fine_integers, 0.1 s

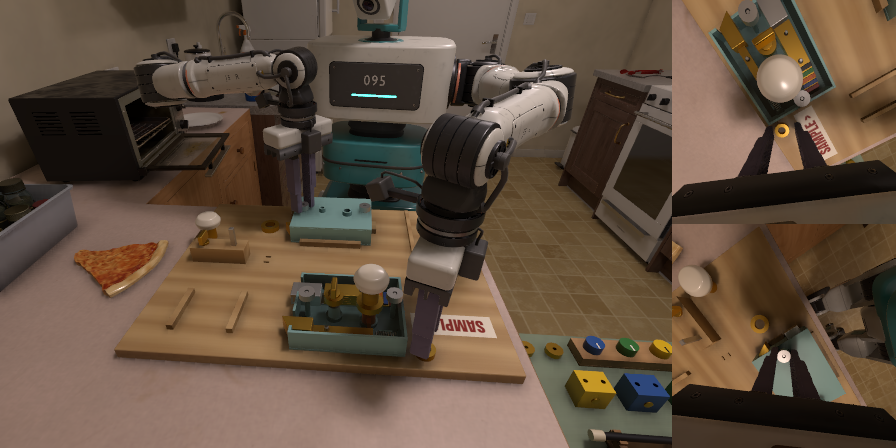R 354 -111 975, -1 -1 -100, -84 54 0, 22. L 624 143 950, 0 0 -100, -97 24 0, 39. Base. Camera 968 95 1331, -83 -18 -53, -22 98 0
35426,-11078,97468,15092,-27433,7,2238,62448,14258,94997,19306,-24771,-20,3864,0,0,0

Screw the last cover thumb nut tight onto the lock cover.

35434,-11097,97456,9190,-29933,-27,1693,62434,14283,94972,19306,-24770,-20,3864,-1,6,2
